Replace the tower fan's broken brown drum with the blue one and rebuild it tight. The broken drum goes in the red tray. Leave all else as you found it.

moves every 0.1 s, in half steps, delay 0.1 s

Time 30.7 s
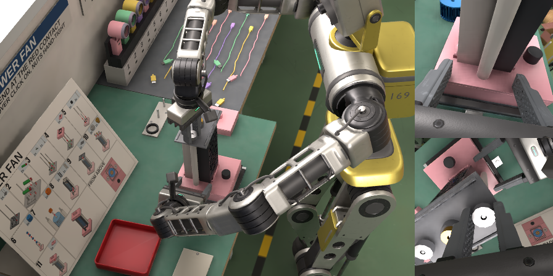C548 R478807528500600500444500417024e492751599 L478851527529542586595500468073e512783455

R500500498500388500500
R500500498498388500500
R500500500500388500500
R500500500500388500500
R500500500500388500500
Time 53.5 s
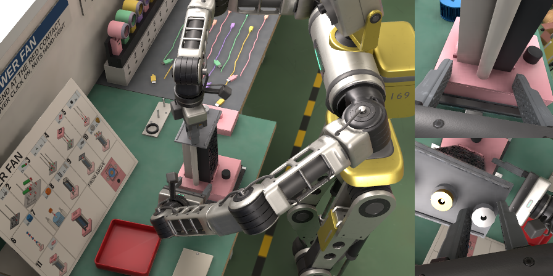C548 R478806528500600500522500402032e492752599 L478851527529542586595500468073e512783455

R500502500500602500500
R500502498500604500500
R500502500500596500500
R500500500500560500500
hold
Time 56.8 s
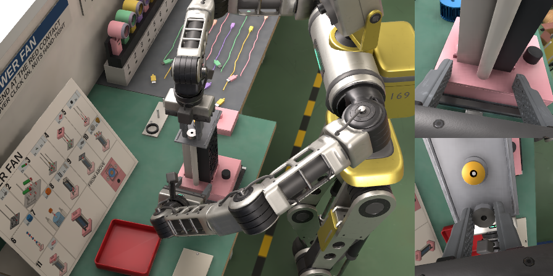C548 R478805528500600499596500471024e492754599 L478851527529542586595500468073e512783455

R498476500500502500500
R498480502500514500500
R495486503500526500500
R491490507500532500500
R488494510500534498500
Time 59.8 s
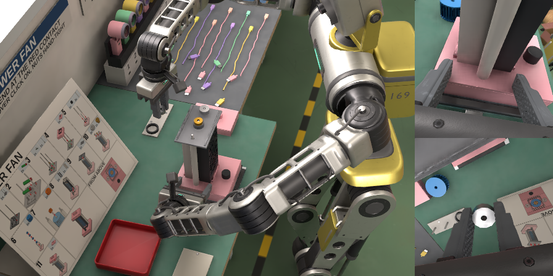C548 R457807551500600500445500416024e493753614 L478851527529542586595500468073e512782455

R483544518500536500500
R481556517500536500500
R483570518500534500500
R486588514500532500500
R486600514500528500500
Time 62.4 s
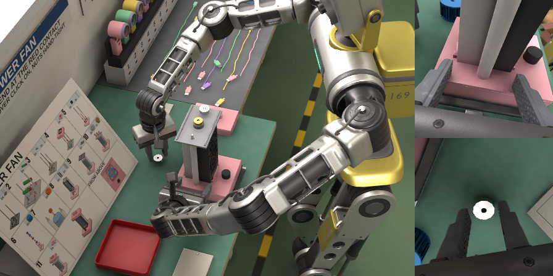C548 R450858558499600500410500457033e494780610 L478851527529542586595500468073e512782455

R500432500500530500500
R502422498500534498500
R504416499500536498500
R506418499500538500500
R506420499500538500500
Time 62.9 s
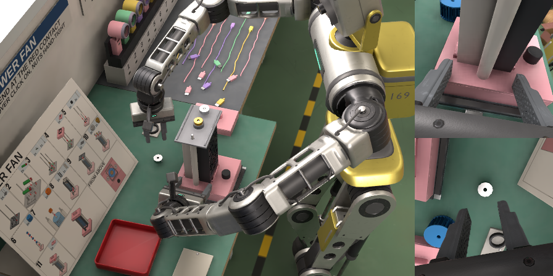C548 R451838558500600500401500485033e493769614 L478851527529542586595500468073e512783455

R509422497500538498500
R515424496498538498500
R517426496500538500500
R521430495500538500500
R525432494500538500500
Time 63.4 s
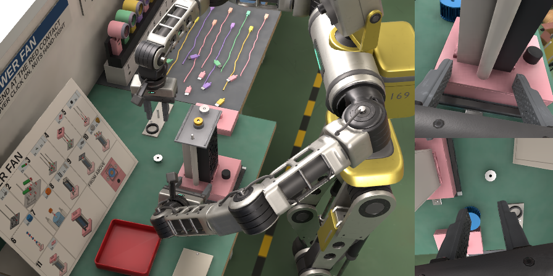C548 R455817557499600500402500521033e493758618 L478851527529542586595500468073e512783455

R531438493500538498500
R540442492500538498500
R550450489500536500500
R561458487500536500500
R567468486500538498500e507470507
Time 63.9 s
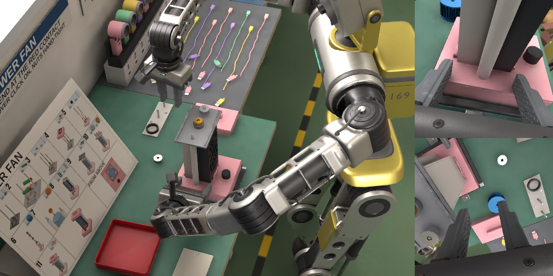C548 R466801555499600500416500554033e495750621 L478851527529542586595500468073e512783455

R571478485500538498500
R567490486500538500500
R557502486500538500500
R540516490500534498500
R525530494500528498500
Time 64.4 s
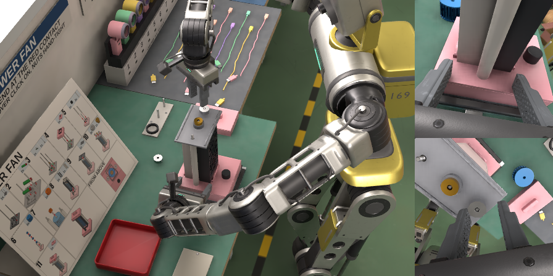C548 R483798551499600500439500580033e496744622 L478851527529542586595500468073e512782455

R510538498500516498500
R502538498
R498530500
R498520500500508500500
R500510500500546500500
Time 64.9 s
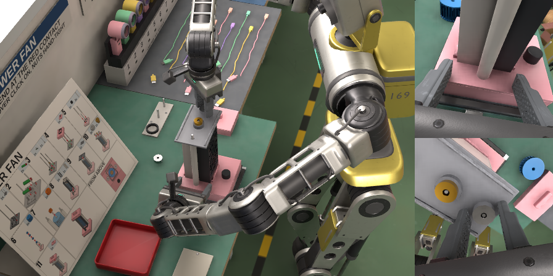C548 R486806551500600500448500586033e495747622 L478851527529542586595500468073e512782455

R500504500500586500500
R498500500500604500500
R498500500500608500500e504482501
R498500500500610500500
R500500500500610500500
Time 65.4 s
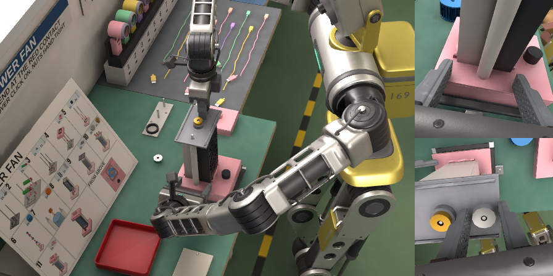C548 R486807551500600500529500596033e496746622 L478851527529541586595500468073e512783455

R500500500500608500500
R500500500500608500500
R500500500500608500500
R498500500500602500500
R498502500500564500500
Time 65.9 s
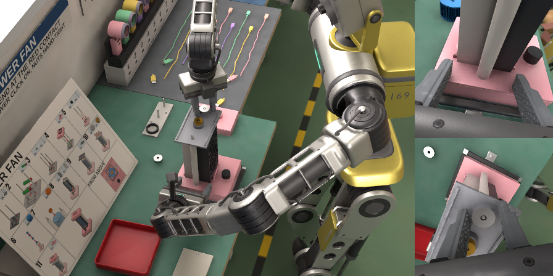C548 R486807551500600500597500526033e496742621 L478851527529542586595500468073e512783455

hold
R500500500
R500500500500500500500
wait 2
R498500500500500500466
hold
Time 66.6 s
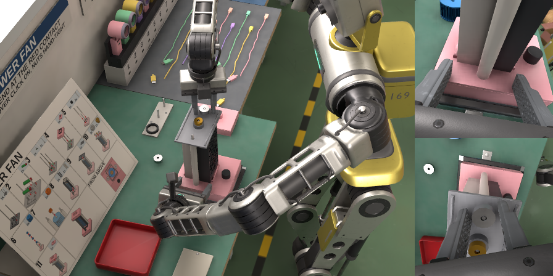C548 R486807551500600500600500507033e497742621 L478851527529542586595500468073e512783455

hold
hold
R500500500500476500500
R500500500500434500500
R500500500500402500500
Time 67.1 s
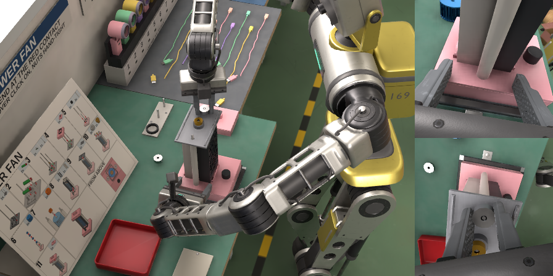C548 R486807551499600500599501514024e496742621 L478851527529542586595500468073e512783455

R500500500500394500500
R500500500500394500500e498506498
R500500500500394500500
R500500500500392500500
R500500500500392500500
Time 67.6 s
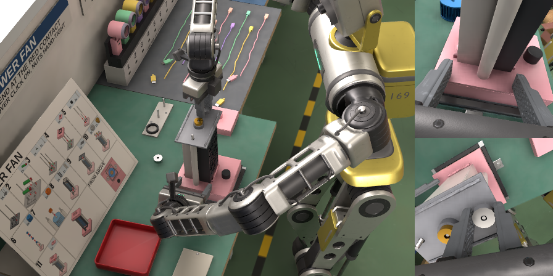C548 R486807551500600500546500589024e496745622 L478851527529542586595500468073e512782455

R500500500500394500500
R500500500500394500500
R500500500500394500500
R500500500500394500500
R500500500500392502500
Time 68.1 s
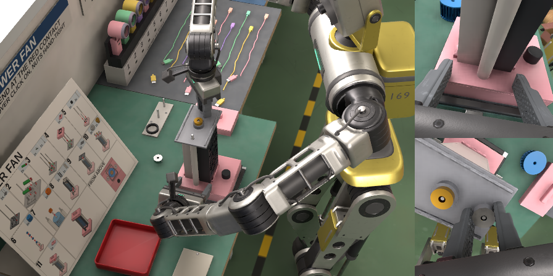C548 R486807551500600500450500587024e495749622 L478851527529542586595500468073e512782455

R500500500500392502500e500502500
R500500500500394502500
R500500500500394502500
R500500500500394502500
R500500500500392502500
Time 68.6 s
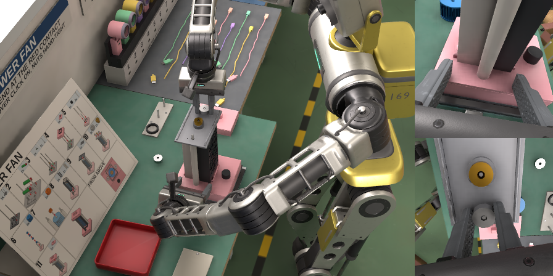C548 R486807551500600500400500505024e495751622 L478851527529541586595500468073e512783455

R500500500500392502500
R500500500500394502500
R498500500498394502500
R498500500498392500500e500502500
R498500500498394500500
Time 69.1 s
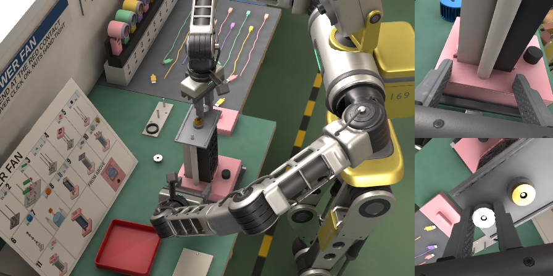C548 R486807551500600500442500418024e495753622 L478851527529541586595500468073e512783455

R500500500498394500500
R500500500498394500500
R498500500498394500500
R498500500498392500500
R498500500498392500500
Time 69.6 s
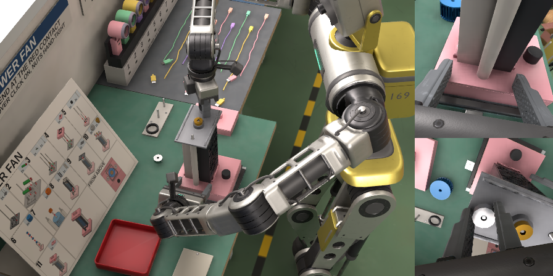C548 R486807551500600500538500407024e494755622 L478851527529542586595500468073e512783455

R500500500498394500500e501500504
R500500500500394500500
R500500500500418500500
R500500500500460500500
hold
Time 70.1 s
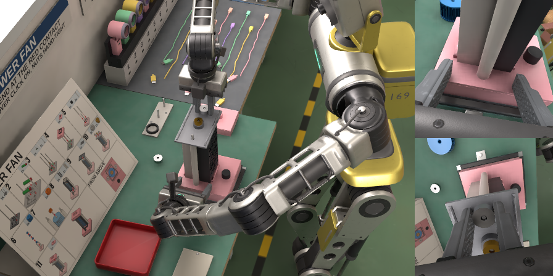C548 R486807551500600500597500475024e494756622 L478851527529541586595500468073e512783455

hold
R500500500500518498510
R500500500500540498508
R498500500500570500500
R498500500500596500500
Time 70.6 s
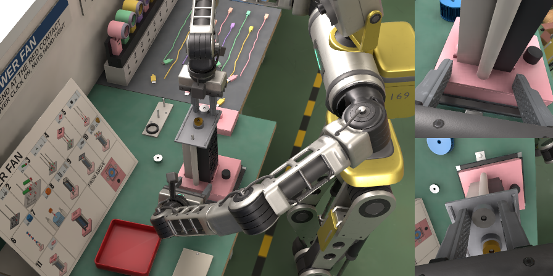C548 R486807551500600500594500466033e494756622 L478851527529542586595500468073e512783455

R498500500500608500500
R498500500500610500500
R500502500500612500500e502486502
R500502500500612500500
R500500500500612500500
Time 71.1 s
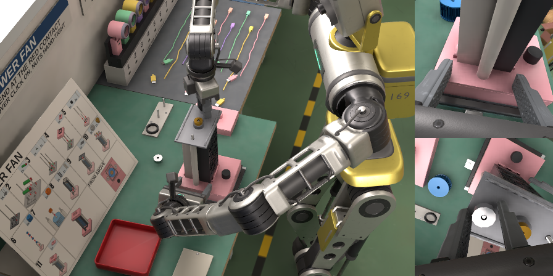C548 R486807551500600500524500403032e494754622 L478851527529542586595500468073e512783455

R498500500500610500500
R498500500500610500500
R500500500500612500500
R500500500500612500500
R500500500500610500500
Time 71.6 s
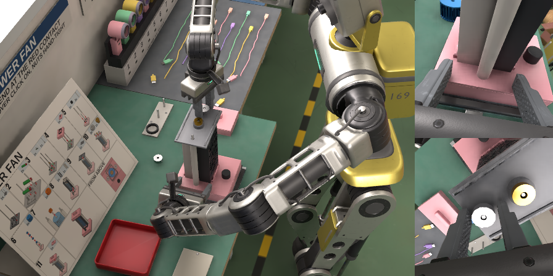C548 R486807551500600500428500430032e495752622 L478851527529542586595500468073e512783455

R498500500500610500500
R498502500500612500500e502486500
R500502500500612500500
R500500500500610500500
R500500500500610500500
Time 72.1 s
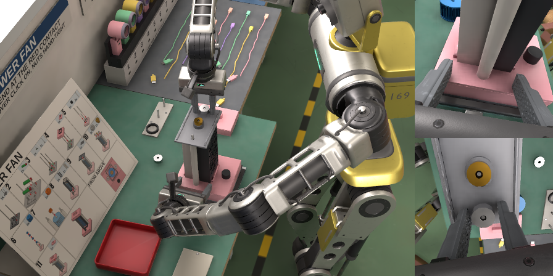C548 R486807551500600500404500527032e495750622 L478851527529542586595500468073e512783455

R498500500500612500500
R498500498500612500500
R500500498500612500500
R500500500500610500500e504482503
R500500502500610500500
